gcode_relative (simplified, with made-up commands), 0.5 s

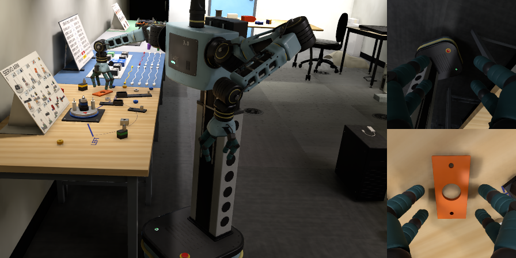R 136 -714 47, 0 0 -100, -42 91 0, 66, tips 19 -41 131, 19 41 131, -19 41 131, -19 -41 131. L 279 437 137, -6 -17 -98, 94 -34 0, 54, tips 19 35 131, 19 -35 131, -19 -35 131, -19 35 131. Base. Camera 1052 1287 674, -58 -73 -37, -80 60 6

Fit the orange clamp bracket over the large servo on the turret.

T1 G91 G1 X1.7 Y-0.1 Z-27.8 A0.0 B0.0 C0.0 S66.0
T2 G91 G1 X0.0 Y0.0 Z0.0 A0.0 B0.0 C0.0 S54.3
